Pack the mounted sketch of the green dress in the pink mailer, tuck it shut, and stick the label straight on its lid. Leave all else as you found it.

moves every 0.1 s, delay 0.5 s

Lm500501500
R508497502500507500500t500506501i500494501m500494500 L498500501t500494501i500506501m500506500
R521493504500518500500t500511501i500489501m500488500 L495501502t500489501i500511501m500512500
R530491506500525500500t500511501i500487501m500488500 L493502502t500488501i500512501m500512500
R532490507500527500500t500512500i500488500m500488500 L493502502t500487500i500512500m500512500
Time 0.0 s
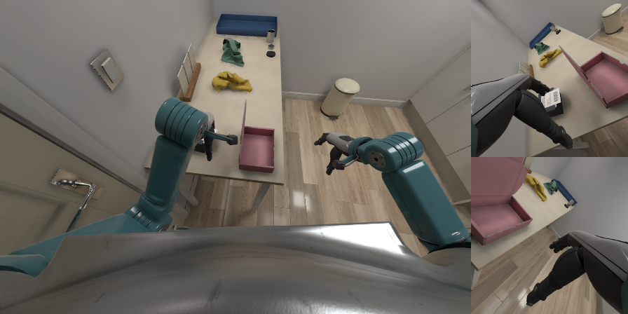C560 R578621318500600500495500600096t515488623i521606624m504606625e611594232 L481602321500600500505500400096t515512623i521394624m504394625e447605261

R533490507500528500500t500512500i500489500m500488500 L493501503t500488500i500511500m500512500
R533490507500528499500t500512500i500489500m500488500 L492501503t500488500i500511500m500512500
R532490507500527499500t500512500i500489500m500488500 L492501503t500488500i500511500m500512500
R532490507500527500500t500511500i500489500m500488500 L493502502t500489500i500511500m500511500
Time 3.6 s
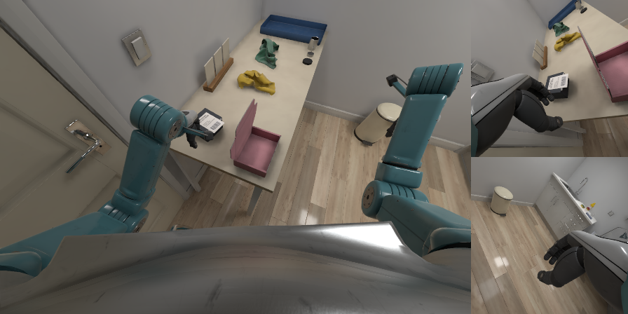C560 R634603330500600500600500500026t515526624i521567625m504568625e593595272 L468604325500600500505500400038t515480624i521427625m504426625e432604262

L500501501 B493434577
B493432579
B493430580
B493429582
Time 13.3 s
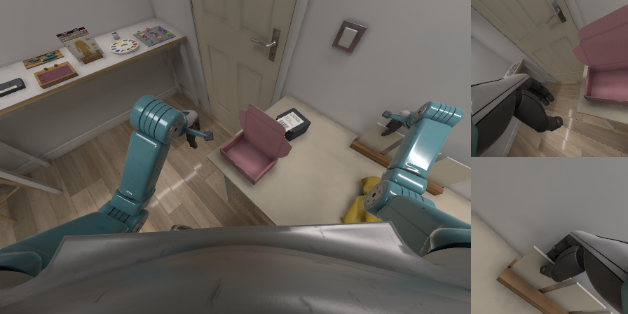C560 R652625350505600506567492574000t516538624i524552626m504553624e595595270 L468604325500600500505500400038t515480624i521427625m504426625e432604262

R500490500 L494501503503522501500e464493500
R500487500 L491501503503527501500e464492497
R500486499 L491500504503528501500
R499486498 L492500504503528501500
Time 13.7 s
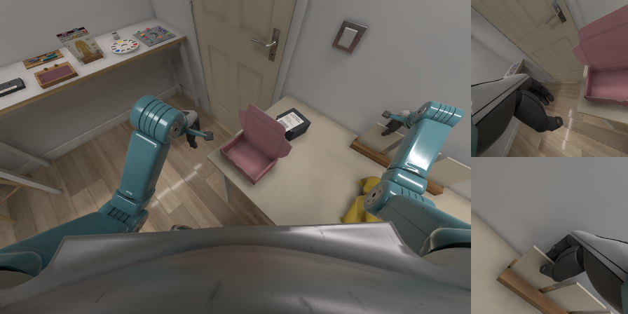C560 R652625350505600507567492574000t516538624i522552626m505553625e595595270 L468604325500600500504500400038t515480624i521427625m504426625e431604262

R497485496 L491501504503528501500
R491483491 L491501504503527501500
R484482487500499500500 L491501504503527501500
R477483488500495500500 L491500504504528501500
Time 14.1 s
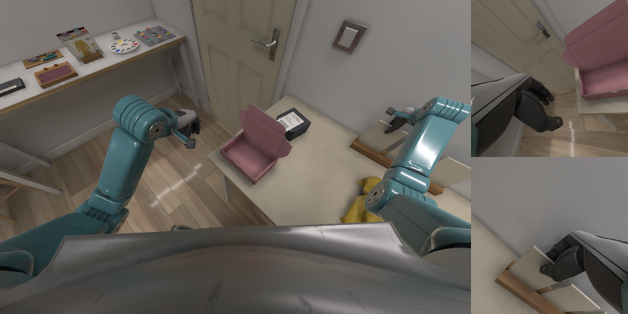C560 R652620350505600507567491574000t516538624i522552626m505553625e595594271 L465604327499600505464504407038t515480624i521427625m504426625e417601261

R471485492499490500500 L491501503504528501500
R466490498498484500500 L492501504503528501500
R463494503498481500500 L492501504503528501500
R462496505498480501500 L492501504503528501500
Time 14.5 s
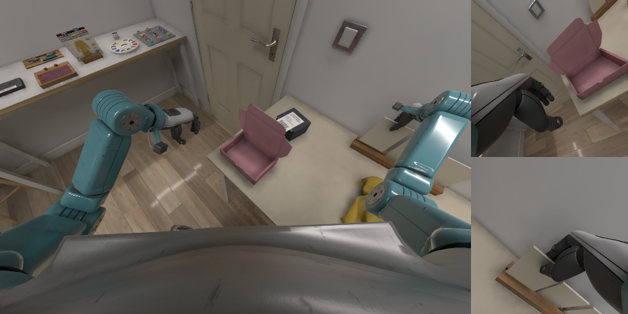C560 R648613346506600507567491574000t516538624i522552626m505553625e594596269 L462604329499600510434507426038t515480624i521427625m504426625e407596260

R461495505498480501500 L491501504503527501500
R462495505498480501500 L491500504503528501500
R462495505498480501500 L491501504503528501500
R461495505499480501500 L491501504504528502500
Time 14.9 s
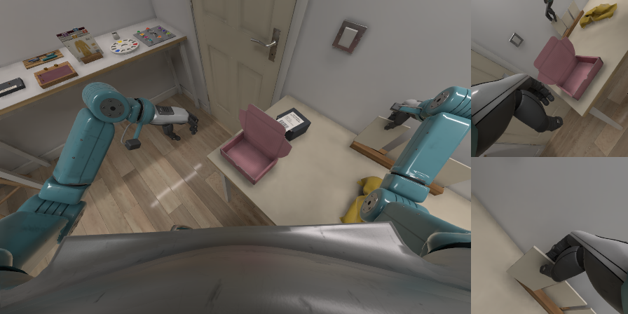C560 R633608345505600506547492588000t516538624i522552626m505553625e592598266 L458605331503599515407509464038t515480624i521427625m504426625e400591262

R461495505499480501500 L492501505504528502500
R461495505498480501500 L492501504503528502500
R462495505498480500500 L491501505503527501500
R462495505499480500500 L491500505504527501500
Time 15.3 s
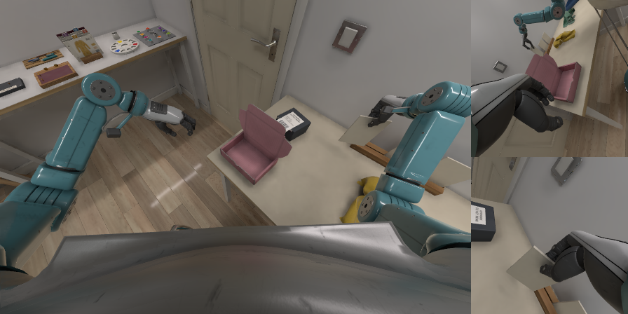C560 R618607347503600504523495597000t516538624i522552626m505553625e591599266 L454605332508598516400508499038t515480624i521427625m504426625e399586268

R461495504499480501500 L492500504504528502500e505481519
R461495504498480501500 L492501504503528502500e502475520
R465496505498481501500 L491501505503526502500e501475518
R478497503499488501500 L494500503502516501500e501485511
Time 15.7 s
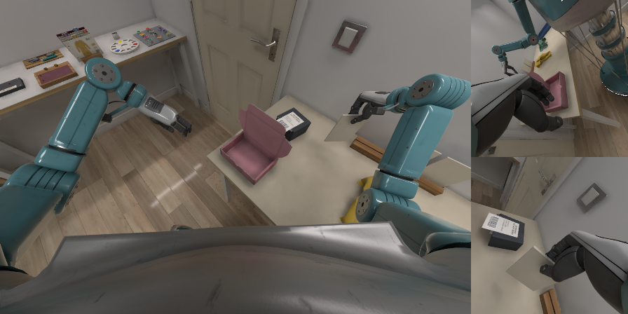C560 R601604349501600503493497600000t516538624i522552626m505553625e590598268 L451605334513598517408505539038t515480624i521427625m504426625e401580276

Le500494503
R499499500500499500500
R500500500 L500500500
L500501501500500500500
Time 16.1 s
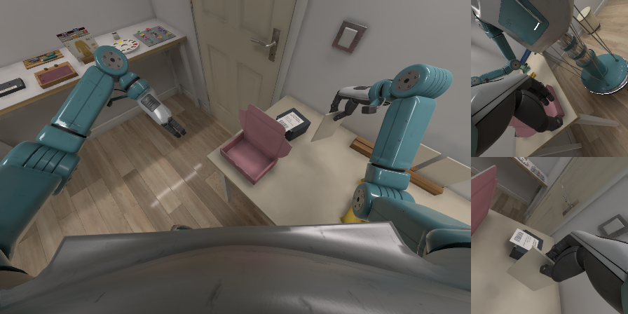C560 R585603350500600501465500594000t516538624i522552626m505553625e588597273 L448606336518597516431501572038t515480624i521427625m504426625e403571284

hold
L500500500
hold
B501504494
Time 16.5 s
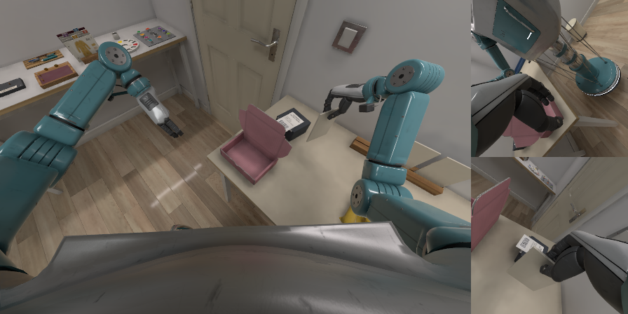C560 R583602351500600500461500592000t516538624i522552626m505553625e587597274 L447606336518597516434500576038t515480624i521427625m504426625e403570285

B502510484
B503518473
B504525463
B506531453
B507536444
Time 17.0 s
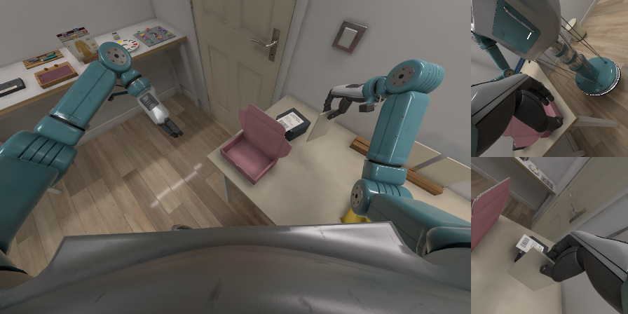C560 R583602351500600500461500592000t516538624i522552626m505553625e587597273 L447606336518597516435500576038t515480624i521427625m504426625e403570286

B509540437
B510544431
B511547427
B511549424
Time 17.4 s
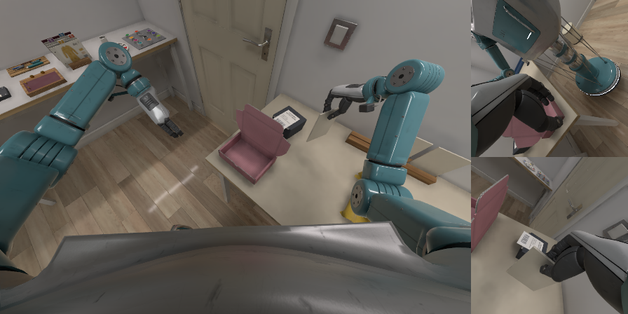C560 R583602351500600501461500592000t516538624i522552626m505553625e587597274 L447606336518597516435500576038t515480624i521427625m504426625e403570285

B511550422
L500500500 B511550422
B511548424
Ri497482491m500492496 B511546428
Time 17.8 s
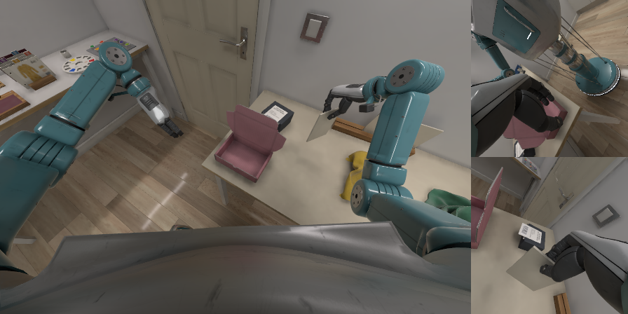C560 R583602351500600501461499592000t516538624i522552626m505553625e586597271 L447606336518597516435500576038t515480624i521427625m504426625e402570288

B510543433
B508538440
B506533448
B505528456
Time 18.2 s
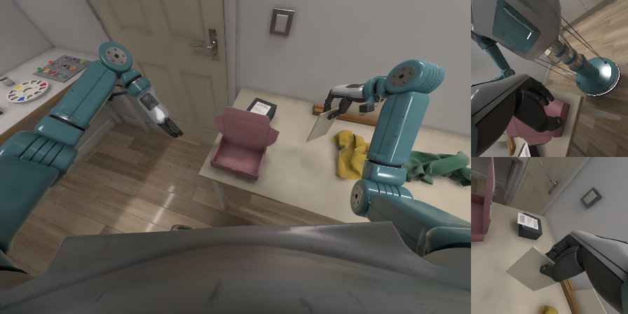C560 R583602351500600501461499592000t516538624i522552626m505553625e587597273 L447606336518597515435500576038t515480624i521427625m504426625e403570285

B504522466
B503515477
B502508488
hold
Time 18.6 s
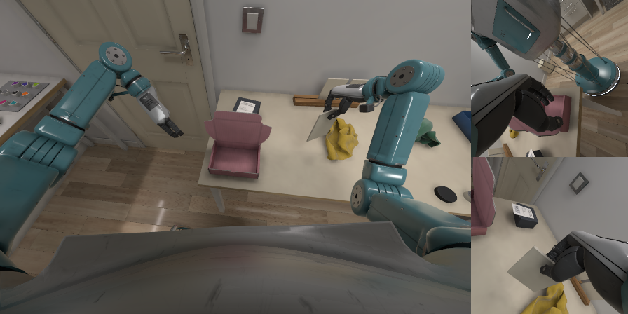C560 R583602351500600501461500592000t515538624i520552625m504553625e588597273 L447606336518597515435500576038t515480624i521427625m504426625e403570285

hold
hold
hold
hold
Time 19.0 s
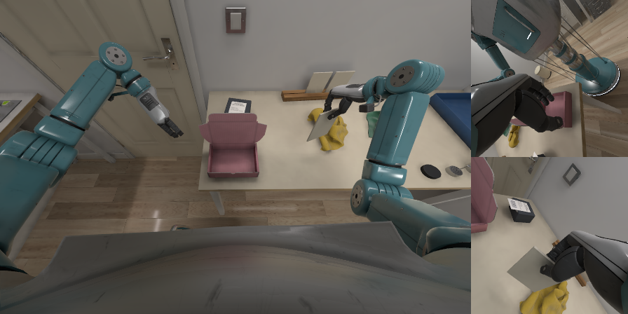C560 R583602351500600500461500592000t515538624i520552625m504553625e588597273 L447606336518597515435500576038t515480624i521427625m504426625e404570285

R481500490502491503500 L503500502
R463501480504481506500 L506500504e503495505
R455501476505477508500 L507500505e503493506
R455501476505477508500e498510483 L507499506500501500500e504493506
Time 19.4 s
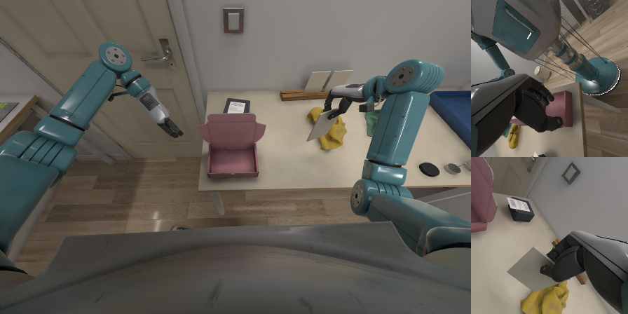C560 R583602351500600500461500592000t515538624i520552625m504553625e587597273 L447606336518597516435500576038t515480624i521427625m504426625e403570285

R454502476505477508500e500508484 L507500506
R455502476505477508500e493508488 L507499506
R454502479504477509500e485508492 L507500505
R454503482504479508500e484507495 L507500505
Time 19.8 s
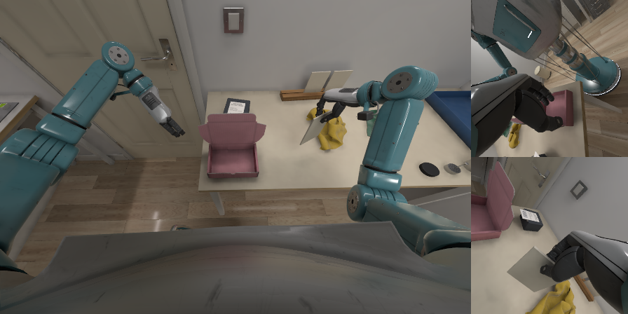C560 R571603344493600504442492581000t515538624i520552625m504553625e584600269 L449606338518597516435500576038t515480624i521427625m504426625e404568287

R454503487504481507500e491504497 L507500505
R454504490503483506500e495501500 L507500505500501500500
R455505493503485505500e493500503 L507499506
R455505496503486505500e495499506 L507500506
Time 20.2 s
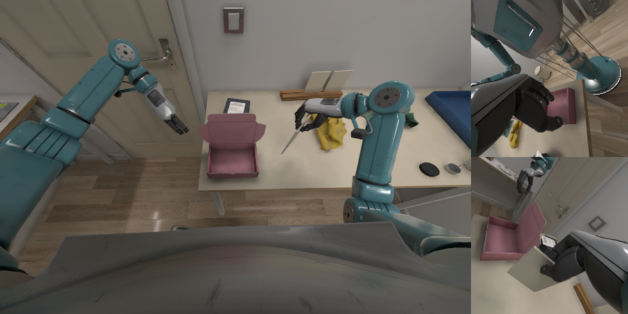C560 R551603335479598507421479557000t515538624i520552625m504553625e581604264 L452606340518597515435500576038t515480624i521427625m504426625e407567289

R455506499503488505500e494498509 L506500505
R456506501502489504500e495496511 L507500505
R456506501502489504500e491495513 L507500506
R456506501503489504500e494493516 L506500505501501500500
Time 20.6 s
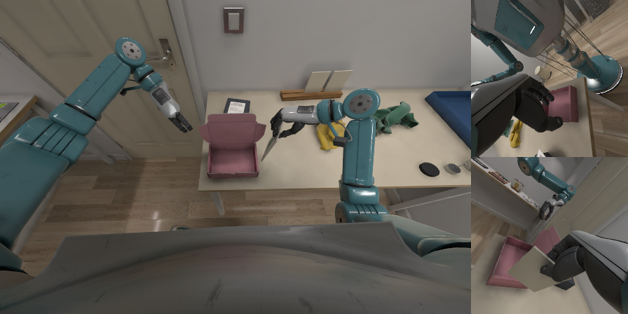C560 R531605330469595505411469534000t515538624i520552625m504553625e578605263 L455606342519597515436500577038t515480624i521427625m504426625e410566292

R456506501503489505500e497491518 L504500503
R457507501502490504500e496490520
R462511501502491504500e494490518
R469516501502493503500e495492514
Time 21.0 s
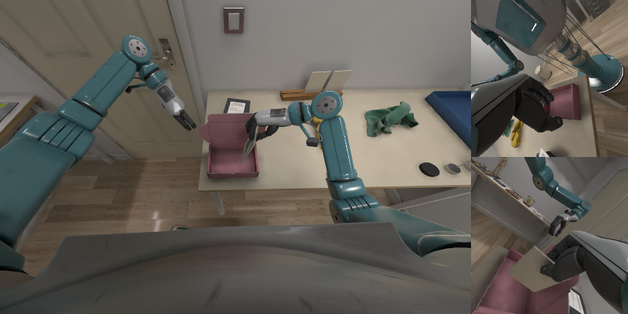C560 R512607329463593502409463517000t515538624i520552625m504553625e575603268 L458606345519597515436500577038t515480624i521427625m504426625e414565294

R482522501501496502500e497496506
R492525500e501500500
R497526500e503500498
R499526500501500500500e501501498
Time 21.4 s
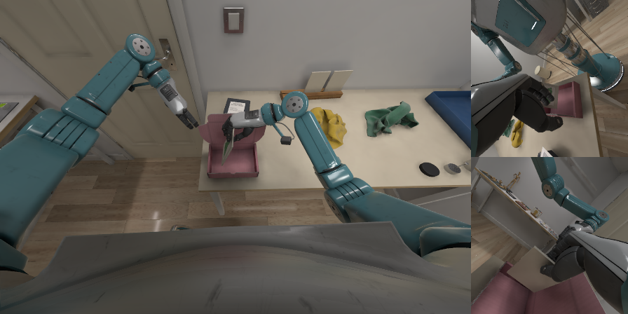C560 R493611329458591499409458502000t515538624i520552625m504553625e573599276 L459606346519597516437500577038t515480624i521427625m504426625e415565294

R499521500
R499515500
R499507500
R500503500
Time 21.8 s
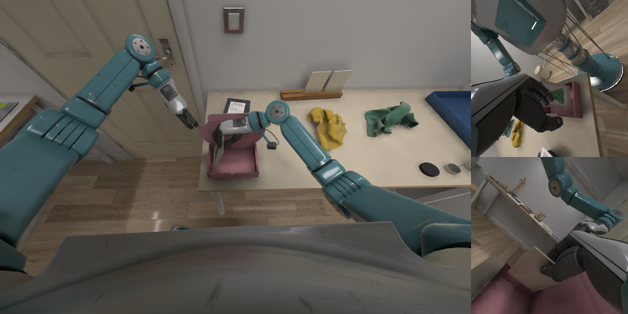C560 R488621329456590498410456498000t515538624i520552625m504553625e572598278 L459606346519597516437500577038t515480624i521427625m504426625e415565294

hold
hold
R502500500t502518493i499487494m500494497 L501500500
R505500501t501506498i500495498m500498499 L502501500
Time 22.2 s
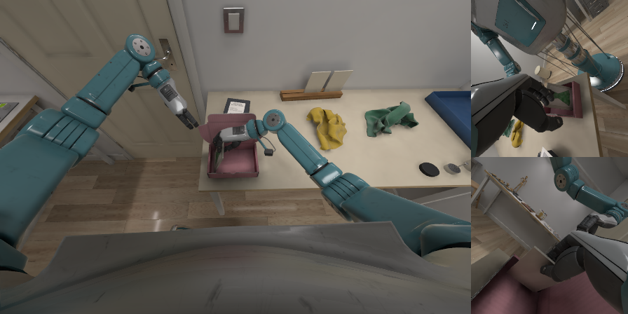C560 R487628329456590499410456498000t515538624i520552625m504553625e571599277 L459606346519597516437500577038t515480624i521427625m504426625e415565294

R508501501500500498500t500499500i501500500m500501500 L503501500
R511503500500500497500t500499500i501501500m500502500 L503501501
R515506500500500496500t500499500i500502500m500502500
R519510500500500495500t500498500i499502500m500502500 L502500500
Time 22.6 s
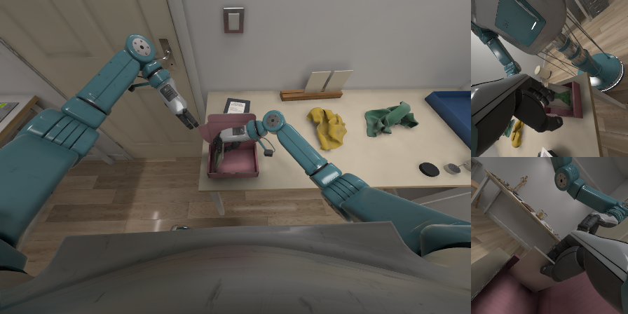C560 R488628329456590499410456498000t515538624i520552625m504553625e572599276 L459606346519597516437500577038t515480624i521427625m504426625e415565294

R519512500500500494500t500495500i499507500m500506500 L503500500
R518514500500500494500t500489500i500513499m500512500 L503501500
R516516500500500494500t500485500i501517499m500516500 L503501501
R515518500500500494500i501513500
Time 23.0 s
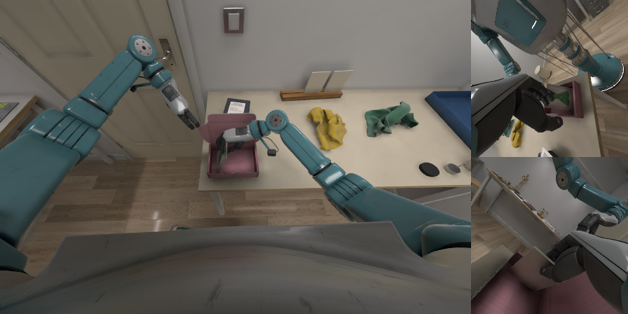C560 R492630330460592499409460498004t515536624i521554626m504555625e575599276 L460606346519597516437500577038t515480624i521427625m504426625e416565295

R512519500500500494500 L502500500
R509520500500500495500 L502501500
R506519501500500495500 L503501500
R504518501500500496500m500501500 L503501501
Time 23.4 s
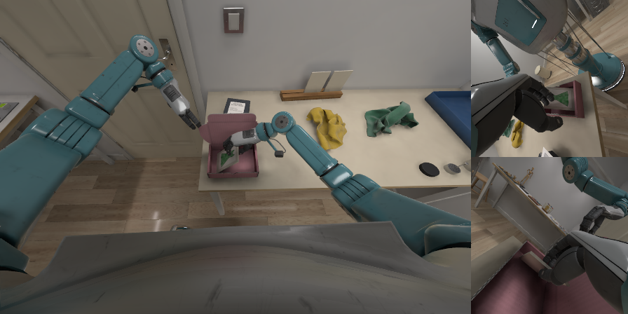C560 R500636330468595499405468498026t515525624i520566625m504566625e578598275 L461607346519597515437500577038t515480624i521427625m504426625e417565295

R502515501500500496500
R502511499 L502501500
R504505500 L503501500
R506501500500500499500t501502500i500499500 L503501500
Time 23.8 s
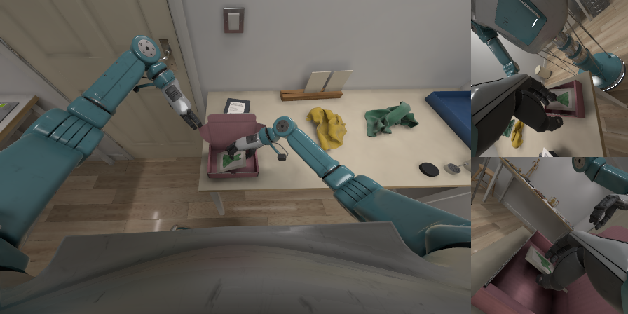C560 R505644330475597499403475498039t515519624i521573625m504573625e579598275 L462607346519597516437500577038t515480624i521427625m504426625e417565295

R507495500t501506499i500496499m500499500 L503500501
R506488500t501510499i500494499m500497500 L502500501
R503479500t500500501i500501500m500500501 L502500500
R502472501500499500500 L502501500
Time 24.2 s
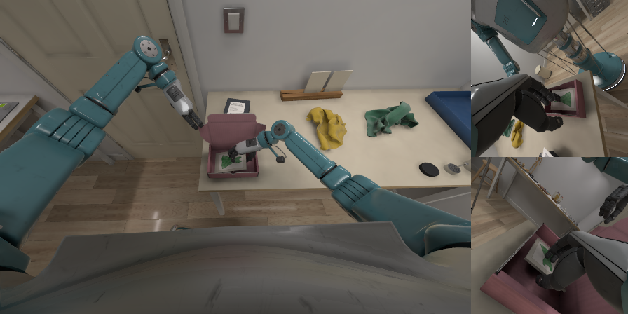C560 R507649330479598499402479497040t515519624i521573625m504573625e578599275 L463607346519597516437500577038t515480624i521427625m504426625e418565295

R503466502502495500500 L502501500
R506462503504490499500t500498500m500501500 L502501500
R510461506506484499500i500501500 L503501500
R513462508507479498500 L503501501
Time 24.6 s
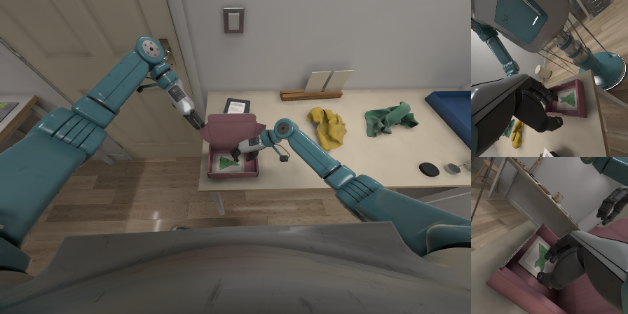C560 R509642330479598499402479497033t515524624i521570625m504572625e581598275 L464607346519597516437500577038t515480624i521427625m504426625e419565295

R514463509508477498500 L502501501
R515464509508476498500 L502500500
R516467511508476498500 L503500500
R517472514508477498500 L503501500
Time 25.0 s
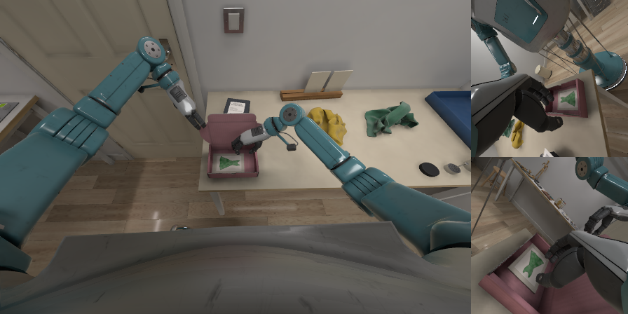C560 R511629331480598502403481483037t515521625i521573625m504573626e584593281 L465608346519597516437500577038t515480624i521427625m504426625e419565296

R518481518508478498500 L502501501
R519489522508480498500 L502501500
R519495524507482498500 L503500500
R517499523506484498500 L503500500
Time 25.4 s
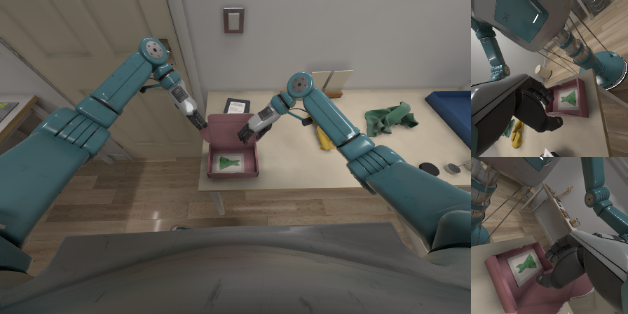C560 R518613336481598508415488449038t515521624i521573625m504574626e584583291 L466608347519597516437500577038t515480624i521427625m504426625e420565296

R511500515 L501500501499499500500
R503500505501497499500
L500500500500500500500
R500500500
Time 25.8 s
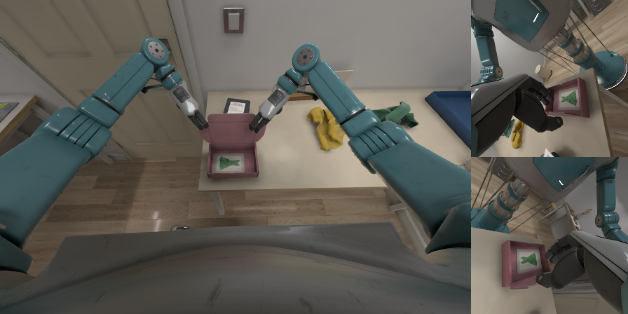C560 R526608345480597513434497425038t515520624i521573625m504574626e580572299 L467608347519597516437500577038t515480624i521427625m504426625e421565296

R500502500t500503500i500498500m500496500 L500502500t500497500i500502500m500502500
R500512500501500500500t500505500i500496500m500494500 L499510499t500495500i500504500m500504500
R500521500t500505500i500496500m500494500 L499518499
R500524500t500505500i500496500m500494500 L500521500501500500500t500496500i500504500m500504500
